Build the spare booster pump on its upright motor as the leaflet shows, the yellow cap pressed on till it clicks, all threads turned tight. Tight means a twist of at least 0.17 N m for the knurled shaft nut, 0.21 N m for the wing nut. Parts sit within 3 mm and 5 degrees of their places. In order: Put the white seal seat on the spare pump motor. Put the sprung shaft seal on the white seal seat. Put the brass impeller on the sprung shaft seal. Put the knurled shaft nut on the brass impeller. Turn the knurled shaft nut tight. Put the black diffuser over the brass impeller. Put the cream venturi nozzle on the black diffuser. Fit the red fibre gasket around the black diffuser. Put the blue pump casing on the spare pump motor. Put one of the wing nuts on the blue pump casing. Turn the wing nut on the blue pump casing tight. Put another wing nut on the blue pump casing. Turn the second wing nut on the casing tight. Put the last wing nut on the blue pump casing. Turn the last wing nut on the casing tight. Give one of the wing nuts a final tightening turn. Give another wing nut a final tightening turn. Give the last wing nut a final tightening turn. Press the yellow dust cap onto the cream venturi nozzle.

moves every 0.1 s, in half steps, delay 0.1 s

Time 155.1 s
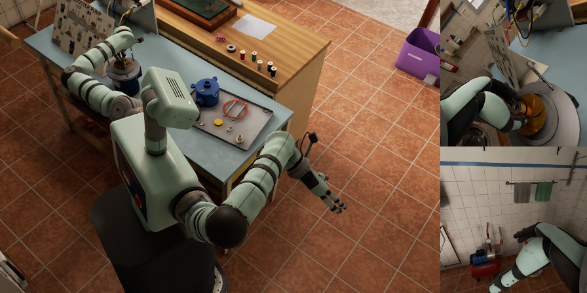C552 R573737400568571518527498404081t513490603i518589604m503590605e499697353 L384809620501600500583499444024t512479604i520442605m506442605e365759545

L500492498500442502500t500497500i500504500m500504500
L500492498500494502500t500500501m500503500
L500494496498546500500t500496499i499502499m500501499
L500496496500586500500t501491497i499504498m500503498
L500496496502602500500t501487496i499507498m499506498
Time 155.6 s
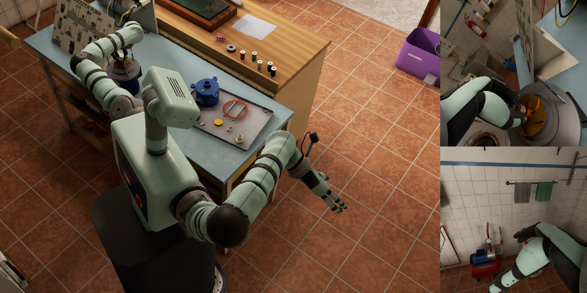C552 R573737401568571517527498404081t513490603i518589604m503590605e499697353 L384809621500600499588499453018t513476604i520445605m506446605e364762544

L500496496500606500500
L502496498500606500500i499509498
L502496498502606500500t500489497m500506498
L502496498502606498500
L502496498500606498500
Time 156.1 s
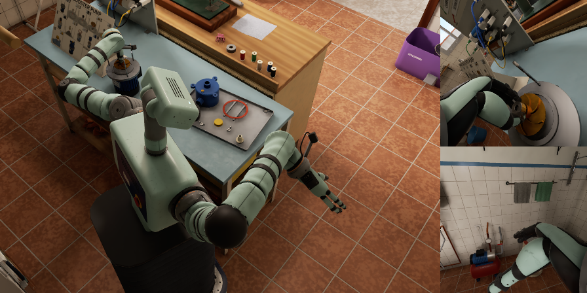C552 R572737400568571517527498404081t513490603i518589604m503590605e499697353 L384809620499600499507499400015t512474604i520446605m505447605e356776530

L502496498500606500500
L502496498502604500500
L502496498502604498500e537508550
L504496498500606500500
L504496498500606500500
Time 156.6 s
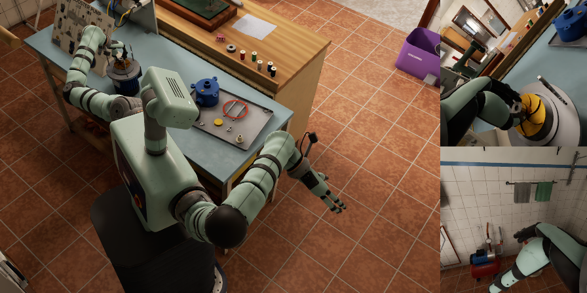C552 R572737400568571518527498404081t513490603i518589604m503590605e499697353 L384809620500600500420500441015t512475604i520447605m505447605e363778540

L504496498500598500500t503487496
L502494496500560502500
hold
L502494496500502502500
hold
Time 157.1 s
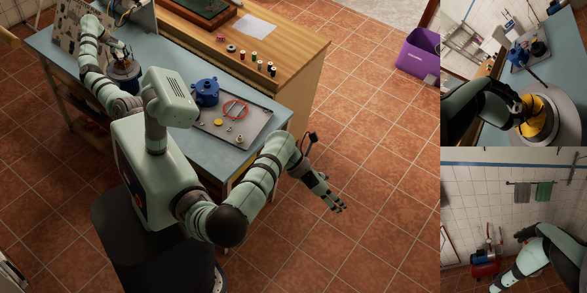C552 R573737401568571517527498404081t513490603i518589604m503590605e499697353 L384809621501600500400501494015t512476604i520448605m505448604e373772551

L500496496500500500500
hold
hold
hold
L502494496500502502500t502488497i499506498m500503499
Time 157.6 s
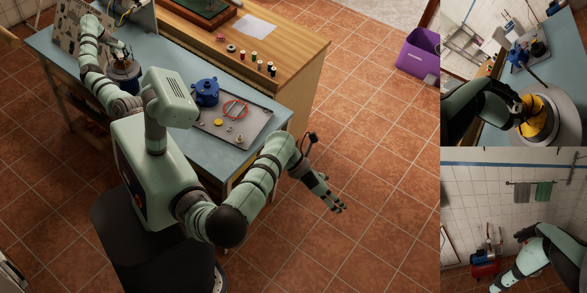C552 R573737401568571517527498404081t513490603i518589604m503590605e499697353 L384809621502600500400502495015t512476604i520448605m505448604e373772552

L502494496498498504500t501495499i499502499m500501499
L504496496498458504500t500501500i500499500m500499500
L502496496498414502500t500501500i500499500
L498496494500396500500t501500499i500497500m500498500
L498496496502392500500t501501500i500497500m500497500e443522423
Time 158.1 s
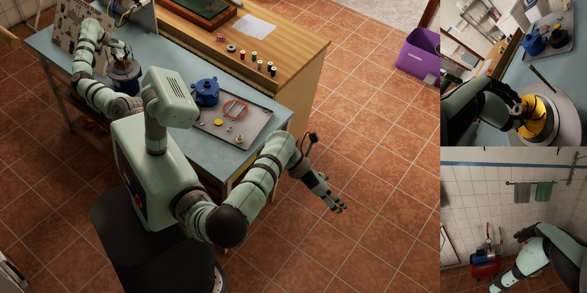C552 R573737400568571517526498404081t513490603i518589604m503590605e499697353 L385809620500600499416499446019t512478604i520446605m505446605e362777539

L500496498502390500500t501502500i500496500m500497500
L500498498502390500500m500498500
L502498498502392500500t500501500m500498500e476468475
L504496498502394500500i500498500m500498500e496482500
L502496498502392500500e512484523
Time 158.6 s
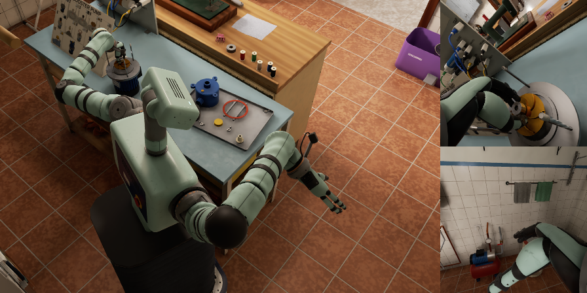C552 R572737400568571517527498404081t513490603i518589604m503590605e499697353 L384809620500600498504498400025t512480604i520442605m505442605e355773530

L502494500502392502500
L502496500502392502500
L502496498502392502500t500498500i500502500m500502500
L500494498500392504500t500496500i500504500m500504500
L500494498500400504500
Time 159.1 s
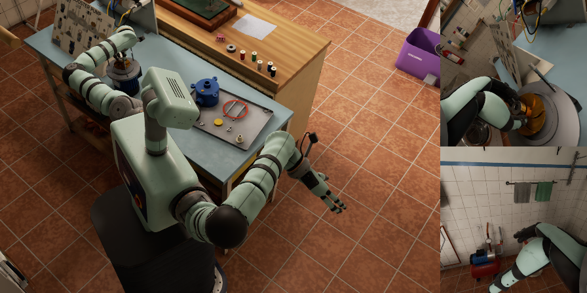C552 R573737400568571518527498404081t513490603i518589604m503590605e499697353 L384809620501600500588499452022t512478604i520443605m505443605e365759546

L502492498500442502500t500496500i500504500m500504500
L500492498500492502500t501500500i500499500m500499500
L500494496500546500500t501495499i499502499m500502499
L500496496500586500500t501490497i499504499m500505498
L498496496500602500500t501487496i499506498m500507497
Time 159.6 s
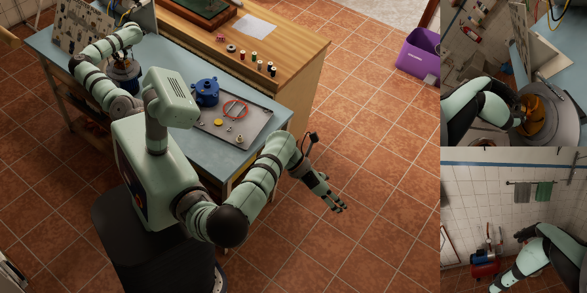C552 R573737401568571517527498404081t513490603i518589604m503590605e499697353 L385809621500600499583500445017t513475604i520445605m505445605e364761544

L500496496500606500500m500506498
L500496498502606500500i499507498m500506498
L502496498502606500500
L502496498502606500500
L500496498502606498500
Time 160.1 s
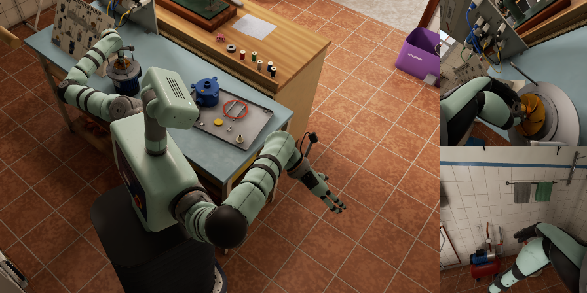C552 R572737400568571518527498404081t513490603i518589604m503590605e499697353 L384809620499600499497499400015t513474604i519446605m505446605e356776530

L500496498502606498500
L502496500500606500500
L502496500500604500500
L502496498500604500500e550494567
L504496498500606500500
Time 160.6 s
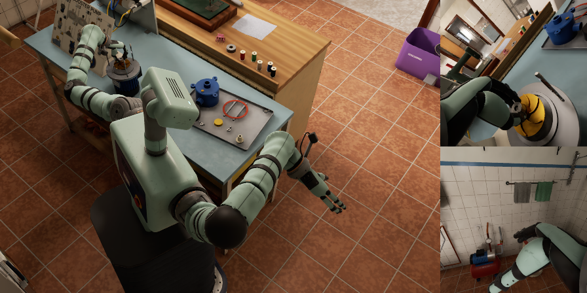C552 R572737400568571518527498404081t513490603i518589604m503590605e499697353 L384809620500600500414500449015t513474604i519447604m505446605e363778540

L504496500500600500500t500491497i500503499m500504498
L502494498502564502500t500496499i500501500m500501500
L502494498500520502500t500499500i500499500m500499500
L504496498498464504500t499500500i500498500m500498500
L502496498498414504500t500500499i500497500m500497500
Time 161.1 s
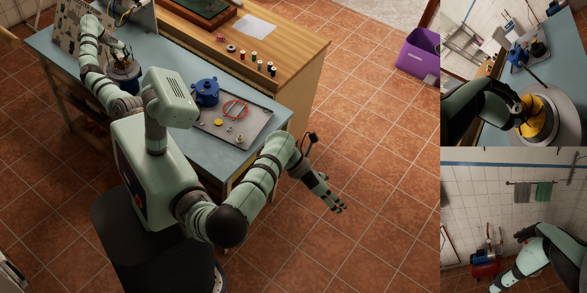C552 R573737401568571518527498404081t513490603i518589604m503590605e499697353 L385809621500600500401500483020t513478604i519446604m505446604e370774549

L498496496500394502500t500499499m500497500
L498496496502392500500
L500496496502392500500e454504437
L502498498502392500500
L502498498502392500500t500501500i500499500m500498500
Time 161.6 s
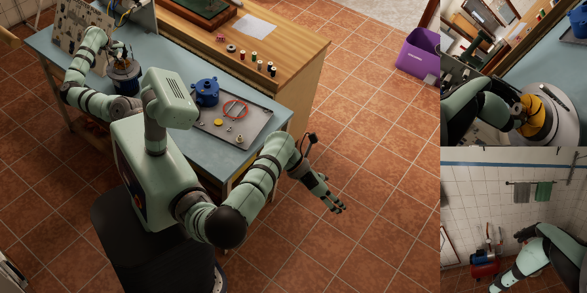C552 R572737400568571517526498404081t513490603i518589604m503590605e499697353 L384809620500600499464499407022t513478604i519444605m505443604e356776530

L502496498502394500500t500502501i500498501m500498501e492462501
L502496498502394500500e512484523
L502496498500392500500e525486541
L500496500500392502500t500501500i500499500
L500496500500392504500t500497500i501503500m500503500
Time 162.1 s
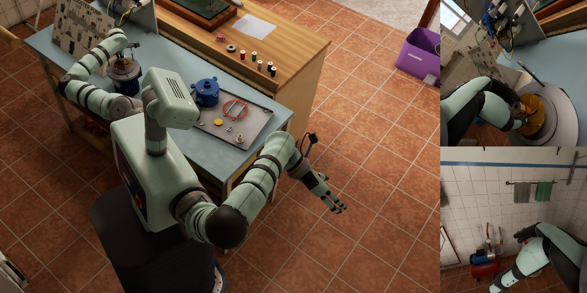C552 R573737400568571518527498404081t513490603i518589604m503590605e499697353 L384809620501600500561499421026t513480604i519442605m505441605e359768538

L500496498498392502500t500495500i501505500m500505500
L500494498498400502500i500505500m500505500
L500492498500442504500t499500500i500501500m500501500
L500492496500492502500t500496499i499502499m500502499
L500494494498546500500t501491497i499505498m500504498
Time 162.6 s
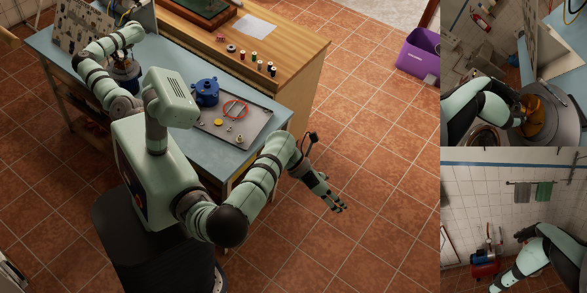C552 R573737401568571517527498404081t513490603i518589604m503590605e499697353 L384809621500600500597500474019t513476604i520445606m505445606e369756550

L500494496498588500500t501486496i499508498m500507497
L500494496500602500500t500489496e444566435
L500496496502604500500t500488497i499508498
L500494498502606500500m500507498
L502494498500608500500
